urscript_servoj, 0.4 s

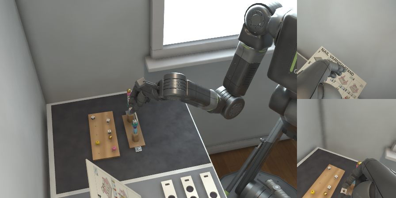R joints 16 1 12 118 -48 -106 90, 400 -427 189, 45 -22 -87, -44 -90 0, 2, tips 15 34 125, 16 57 126, 6 44 68, -10 41 60, -22 40 54. L joints 31 29 -10 105 83 -56 51, 511 106 387, -5 -98 -17, -100 5 1, 96, tips 15 12 123, 21 -106 124, 4 -106 125, -13 -107 122, -28 -104 102. Torso joints 354. Base. Camera 944 234 1088, -48 -51 -71, -73 69 0
servoj([0.2706, 0.0088, 0.2070, 2.0529, -0.8319, -1.8485, 1.5626]) # right
rq_move(251) # right
set_thumb([0.015, 0.034, 0.125]) # right
set_index([0.016, 0.057, 0.126]) # right
set_middle([0.006, 0.044, 0.068]) # right
set_ring([-0.010, 0.041, 0.060]) # right
set_little([-0.022, 0.040, 0.054]) # right
servoj([0.5481, 0.5131, -0.1829, 1.8274, 1.4462, -0.9807, 0.8883]) # left
rq_move(0) # left
set_thumb([0.015, 0.012, 0.123]) # left
set_index([0.021, -0.106, 0.124]) # left
set_middle([0.004, -0.106, 0.125]) # left
set_ring([-0.013, -0.107, 0.122]) # left
set_little([-0.028, -0.104, 0.102]) # left
set_torso([0.354])
set_base([0.000, 0.000, 0.0000])

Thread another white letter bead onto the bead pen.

servoj([0.2506, 0.0012, 0.2146, 2.0770, -0.8507, -1.8594, 1.5705]) # right
rq_move(255) # right
set_thumb([0.015, 0.039, 0.123]) # right
set_index([0.016, 0.052, 0.124]) # right
set_ring([-0.010, 0.042, 0.060]) # right
set_little([-0.021, 0.040, 0.054]) # right
